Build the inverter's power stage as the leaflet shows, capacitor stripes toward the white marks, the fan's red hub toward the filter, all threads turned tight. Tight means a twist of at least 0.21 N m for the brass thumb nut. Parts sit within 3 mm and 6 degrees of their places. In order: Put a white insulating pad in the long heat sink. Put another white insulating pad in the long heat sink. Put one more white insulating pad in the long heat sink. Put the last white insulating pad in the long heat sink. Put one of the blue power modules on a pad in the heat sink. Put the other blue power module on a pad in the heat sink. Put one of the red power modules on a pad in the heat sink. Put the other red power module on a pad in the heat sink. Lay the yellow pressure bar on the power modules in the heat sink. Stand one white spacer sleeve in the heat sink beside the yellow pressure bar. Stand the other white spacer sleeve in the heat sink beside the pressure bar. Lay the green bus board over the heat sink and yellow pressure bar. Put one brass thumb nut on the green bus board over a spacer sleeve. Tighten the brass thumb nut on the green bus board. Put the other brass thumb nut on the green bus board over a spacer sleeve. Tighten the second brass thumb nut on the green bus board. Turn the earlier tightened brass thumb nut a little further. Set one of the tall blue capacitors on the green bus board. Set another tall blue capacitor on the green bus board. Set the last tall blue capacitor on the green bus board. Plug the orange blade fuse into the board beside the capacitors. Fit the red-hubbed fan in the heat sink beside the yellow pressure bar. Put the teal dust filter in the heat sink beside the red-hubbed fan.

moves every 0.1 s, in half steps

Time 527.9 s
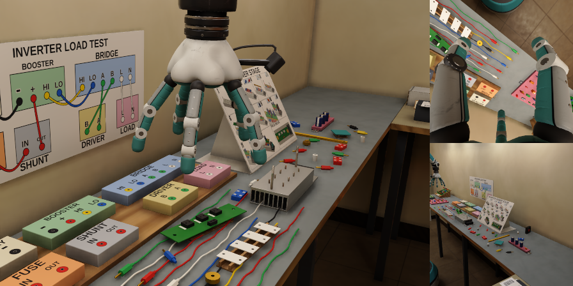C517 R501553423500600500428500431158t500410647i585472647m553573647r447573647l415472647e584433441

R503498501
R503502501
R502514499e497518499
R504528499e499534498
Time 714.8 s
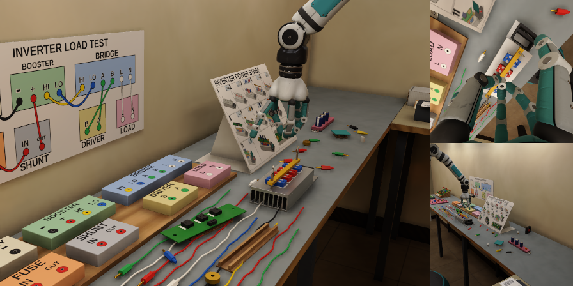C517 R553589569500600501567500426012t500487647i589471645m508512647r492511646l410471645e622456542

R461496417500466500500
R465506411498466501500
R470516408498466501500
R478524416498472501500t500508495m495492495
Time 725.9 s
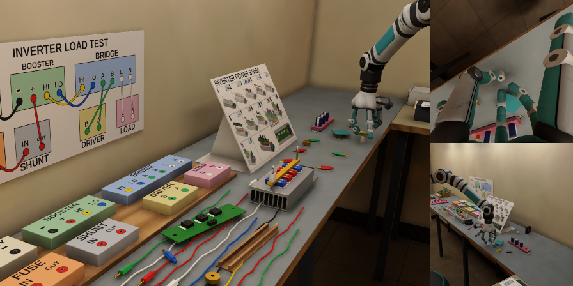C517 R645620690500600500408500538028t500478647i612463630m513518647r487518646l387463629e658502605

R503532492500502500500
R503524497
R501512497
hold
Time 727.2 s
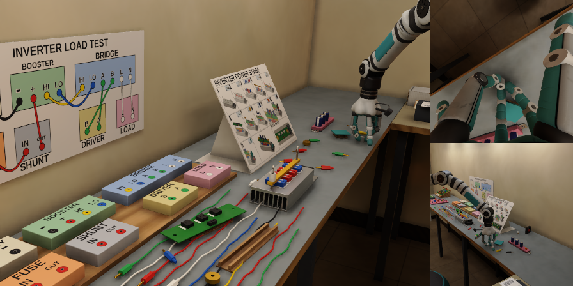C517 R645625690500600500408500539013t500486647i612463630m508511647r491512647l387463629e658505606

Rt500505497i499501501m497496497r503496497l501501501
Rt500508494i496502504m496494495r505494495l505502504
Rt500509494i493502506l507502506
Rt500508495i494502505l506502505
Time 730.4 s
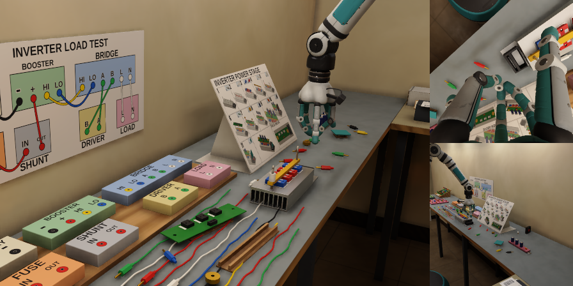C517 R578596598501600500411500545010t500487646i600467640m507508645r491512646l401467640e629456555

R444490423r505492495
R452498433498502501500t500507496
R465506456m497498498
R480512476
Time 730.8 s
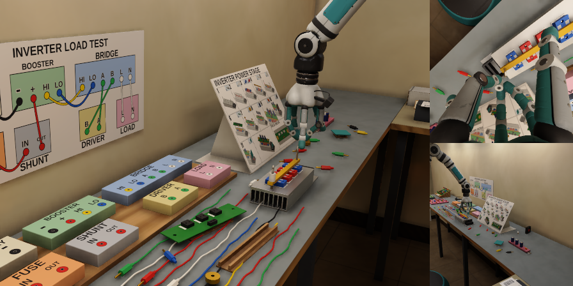C517 R567595584501600501411500546009t500488646i600467640m507508645r490512646l401467640e625456549

R492508490
hold
Rm497499499
hold
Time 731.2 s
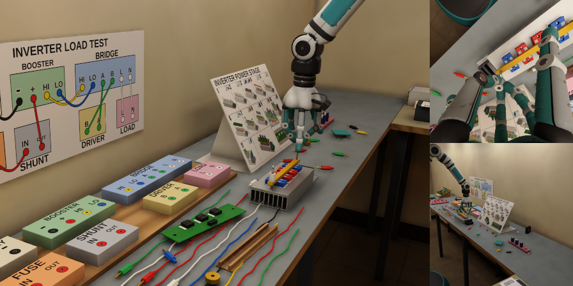C517 R566597582500600500411500546009t500488646i600467640m507508645r490512646l401467640e624457548

R503500501
hold
R503500501
R505500502
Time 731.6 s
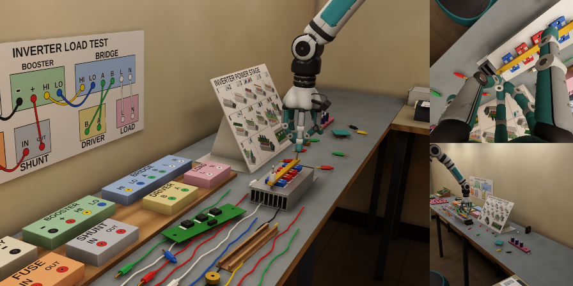C517 R566597582500600500411500546010t500488646i600467640m507509646r490512646l401467640e624457549

R505500502m496499498r506491494
hold
hold
R500500500502500499500
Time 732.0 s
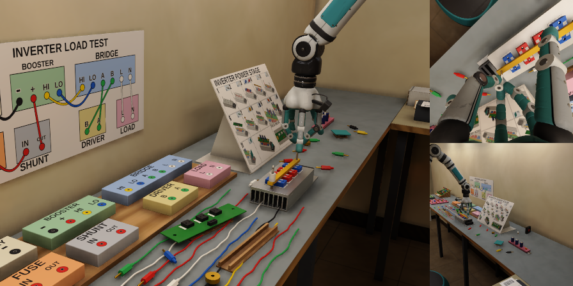C517 R566597583500600500411500546010t500487646i600467640m506510645r490512646l401467640e624457549

R499502496507500497500
R496502495509500496500
R499502496
R502504499502500499500
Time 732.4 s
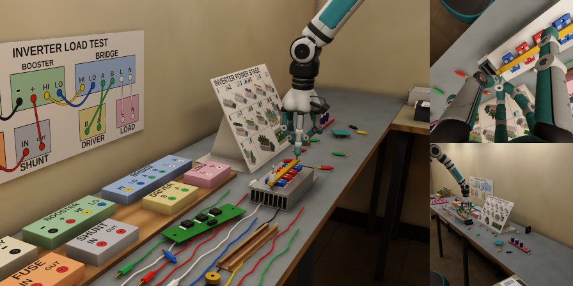C517 R565598582502600505411500546010t500487646i600467640m505510645r490512646l401467640e622458547

R503506501
R503508501t499507497m498497499r507492495
R503510501
R503510501
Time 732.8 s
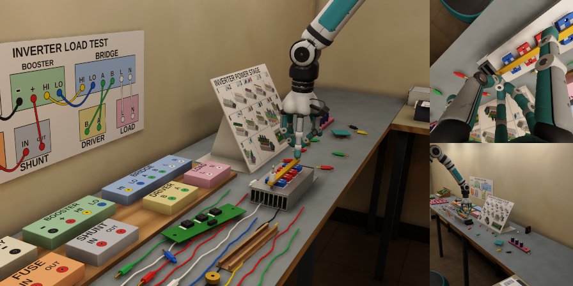C517 R565600582502600505411500546010t500487646i600467640m506510646r491512646l401467640e621459548

R502508499
R502508499
R503508501t499508496r505492495
R503510501t499508496m498496498
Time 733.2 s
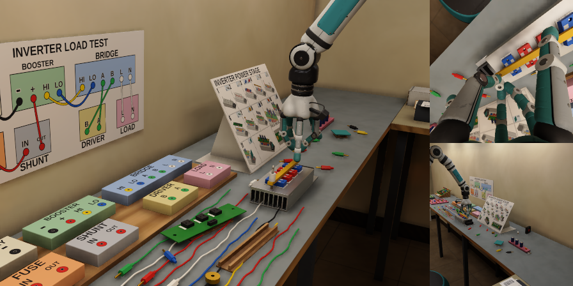C517 R565602582502600505411500546010t500487647i600467640m506510646r492512646l401467640e620460549

R503510501
R502508499
R502510499
R503498501
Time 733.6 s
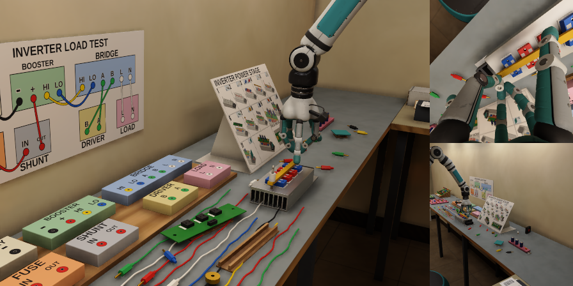C517 R565604582502600505411500546010t500487647i600467640m506510646r492512646l401467640e619461549

hold
hold
Rt499508495m498496497r504492495
hold
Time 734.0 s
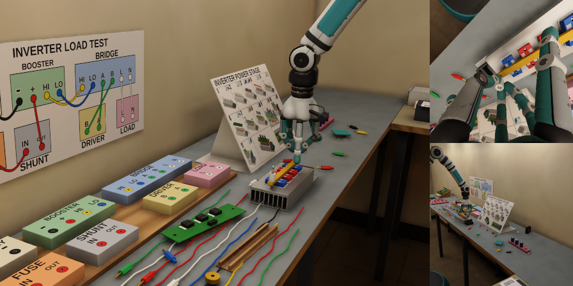C517 R565603582502600505411500546010t500487647i600467640m507510646r492512646l401467640e619460549

hold
hold
R502502499
R502506499
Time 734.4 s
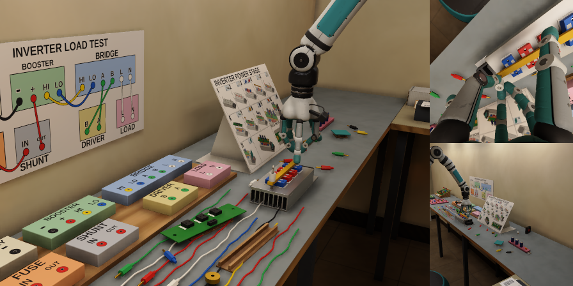C517 R565603582502600505411500546010t500487646i600467640m507509646r492512646l401467640e619461549

R502508499
R503508501
R504508500
R504508499t499508495m498497498r503492495
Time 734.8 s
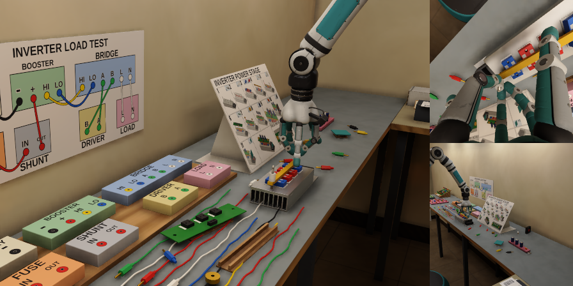C517 R565605582502600505411500546010t500487646i600467640m507509646r492512646l401467640e618462550

R502510499
R502510499
R503508501
R503506501
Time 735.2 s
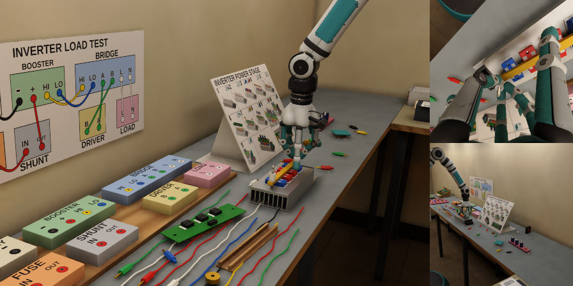C517 R565608582502600505411500546010t500487646i600467640m507510646r491512646l401467640e617463550

hold
R502500499
hold
hold
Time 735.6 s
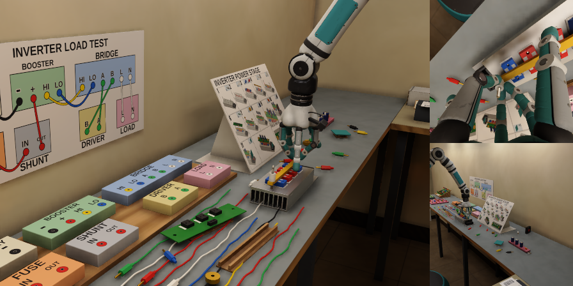C517 R565608582502600505411500546010t500487646i600467640m507510646r491512646l401467640e617463550

hold
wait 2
R504498499
hold
hold
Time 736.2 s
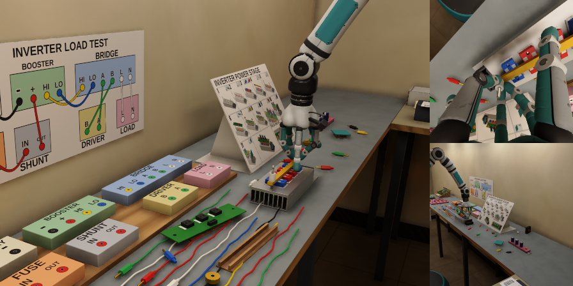C517 R565608582502600505411500546010t500487646i600467640m506510646r491512646l401467640e617463550

Rt499505498m499497499r503494497
Rt500501499m500499499r501498499
Rt500499500m500501500r500501500
hold
Rt500499500m501501500r499500500
Rr499500500
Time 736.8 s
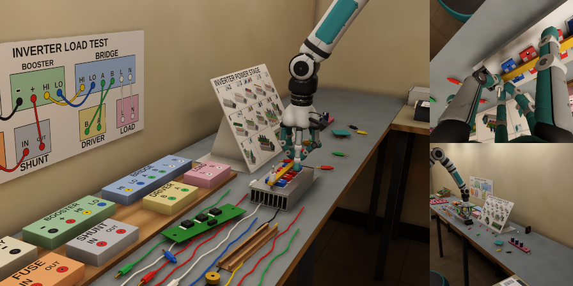C517 R566608582502600505411500546013t500486646i600467640m507511646r490514646l401467640e617463550

Rt500497500m502503500r498502500
Rr498503499
hold
Rt500498500i506498495m503503500r499501500l494498495
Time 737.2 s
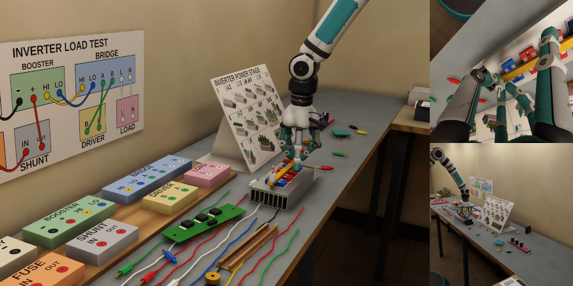C517 R566608582502600505411500546019t500483646i600467640m509513646r489515646l401467640e617463550

Ri505498496r500500501l491498493
Rt500498501i510497492m502502501l493498495
Ri510497492l494498495
Ri506498495
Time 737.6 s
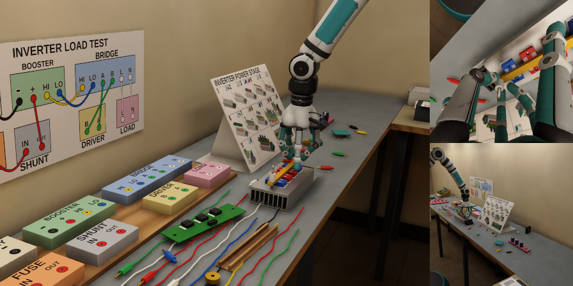C517 R566608582502600505411500546023t500481646i605466636m511516646r488516646l395466636e617463550

Ri504499496l494498495
R503492501t500498500i504499496m501501500r499501500l494498495
R503474501t500495500m503504500r497504500
R502458499t500491500m505507500r495507500
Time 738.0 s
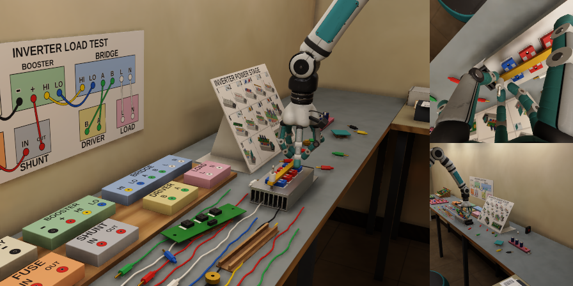C517 R566607582502600505411500546025t500479647i611464630m512517647r488516646l388463630e618462550

R500454500t500490500m507509500r494509500
R495458498t500489500m507509500r493510500l499500499
R480474487t500489500m507509500r493510500
R461488472497502499500t500493500
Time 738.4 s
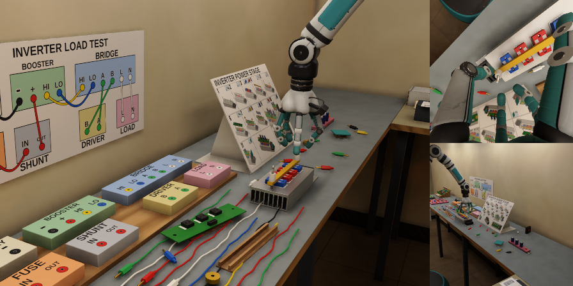C517 R563598580502600505411500546053t500465647i613463629m520528647r480528646l389464631e621458547

R441494459497504499500l498499498
R428492449498506501500
R423494440499508503500
R421496436499508503500l499500499
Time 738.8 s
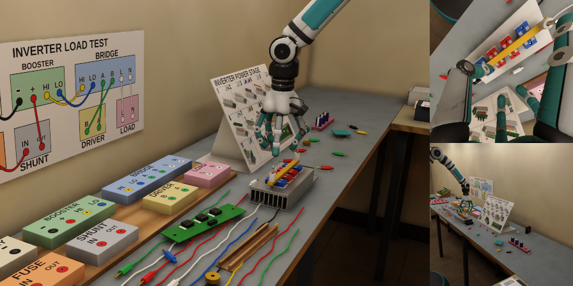C517 R551597571503600504413501549061t500461647i613463629m522531647r477532646l388463629e614462542

R423500436498508501500
R424502433498508501500
R426508432499508503500
R428514432497510503500
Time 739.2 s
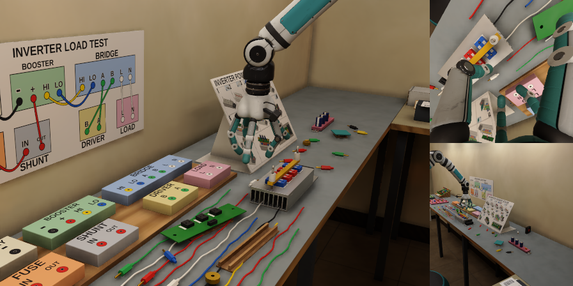C517 R531598555503600503417500555061t500461647i613463629m523531647r477532646l389464631e606469536

R434522429497510503500
R435526429499508503500
R439530427499508503500
R445534425497508503500
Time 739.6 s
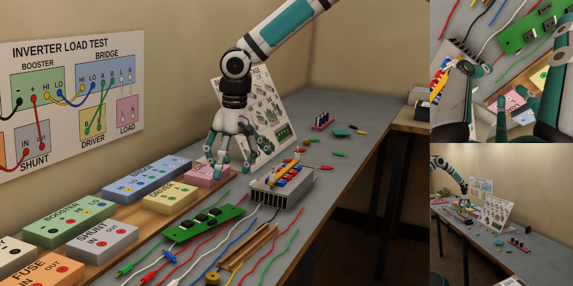C517 R517604539502600502421500561061t500461647i613463629m523531647r477532646l389464631e597479529

R451538420497508503500
R460538419499508503500
R470534419498508501500
R483528425
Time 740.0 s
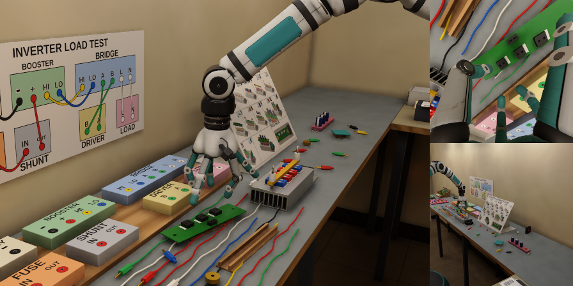C517 R507613521501600501425501566061t500461647i613463629m523531647r477532646l389464631e590491521

R496518439499504503500
R503510458
R503502481
hold
